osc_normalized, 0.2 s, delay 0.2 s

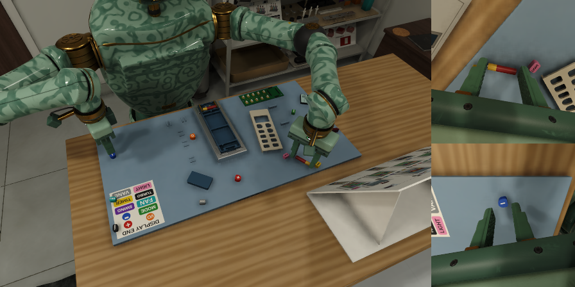R 430 -245 864, 0 0 -100, -99 -17 0, 26. L 677 239 835, 0 0 -100, -89 -45 0, 47. Base. Camera 989 -180 1468, -57 27 -78, 42 91 0

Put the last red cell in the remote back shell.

[0.000, 0.000, 0.000, 0.000, 0.000, 0.000, 0.52, -0.004, 0.002, -0.002, 0.000, 0.000, 0.000, 0.34, 0.000, 0.000, 0.000]
